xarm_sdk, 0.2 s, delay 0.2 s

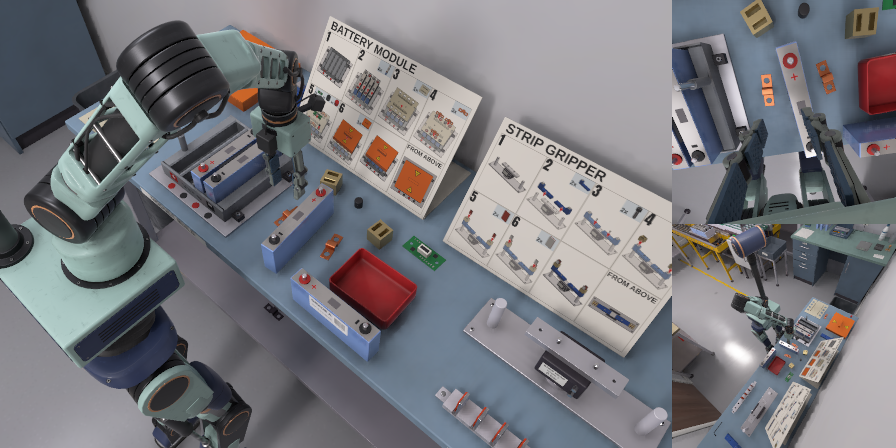R 386 -75 1015, 0 0 -100, 9 -100 0, 49. Base. Camera -124 -682 1914, 44 41 -80, 68 -74 0
arm.set_servo_cartesian([385.7, -74.9, 1015.0, -179.8, -0.1, 5.2])
arm.set_gripper_position(303)
base.move(0.0, 0.0, 0.0)

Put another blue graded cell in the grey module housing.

arm.set_servo_cartesian([382.7, -105.1, 1000.0, -180.6, 0.0, 6.2])
arm.set_gripper_position(334)
base.move(-0.1, 0.1, 0.0)
